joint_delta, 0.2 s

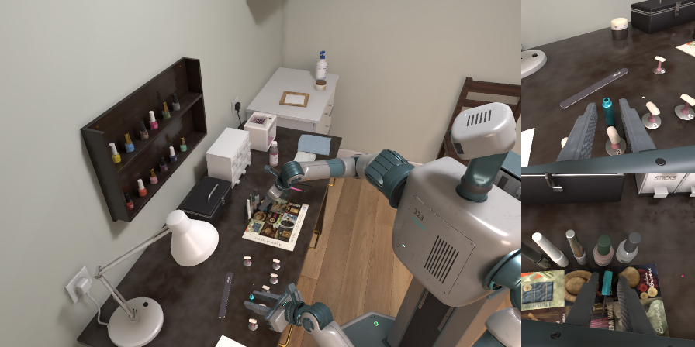R joints -43 41 44 132 -146 90 57, 277 -655 29, 26 -40 -88, -84 -54 -1, 30. L joints 35 8 -70 105 -161 48 20, 515 -257 37, 39 -78 -48, -89 -45 0, 36. Torso joints 667. Camera 788 361 1094, -34 -71 -62, -90 44 0

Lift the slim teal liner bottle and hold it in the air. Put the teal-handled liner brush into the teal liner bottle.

R505497489486491486496500 L500490499479498489497500
